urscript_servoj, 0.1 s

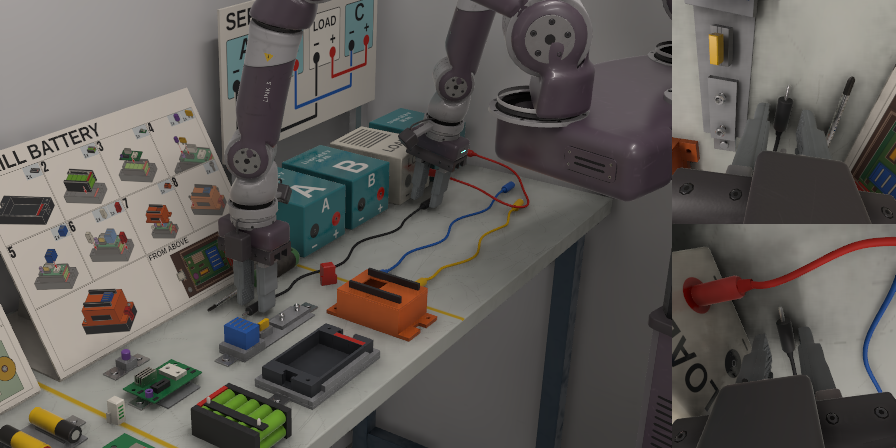R joints -25 46 46 74 -25 5 128, 439 -21 25, 17 4 -98, -96 -20 -18, 28. L joints 42 54 30 84 0 13 60, 342 445 21, -1 -1 -100, 98 21 -1, 28. Torso joints 854. Base. Camera -736 1294 744, 67 -62 -40, -68 -74 1
servoj([-0.4344, 0.7976, 0.8033, 1.2848, -0.4339, 0.0889, 2.2268]) # right
rq_move(178) # right
servoj([0.7383, 0.9407, 0.5239, 1.4641, 0.0052, 0.2232, 1.0393]) # left
rq_move(178) # left
set_torso([0.854])
set_base([0.000, 0.000, 0.0000])

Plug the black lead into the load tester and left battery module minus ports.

servoj([-0.4331, 0.8148, 0.8280, 1.2455, -0.4488, 0.0851, 2.2406]) # right
servoj([0.7396, 0.9664, 0.5242, 1.4435, 0.0053, 0.2148, 1.0379]) # left
set_base([0.000, 0.000, -0.0001])
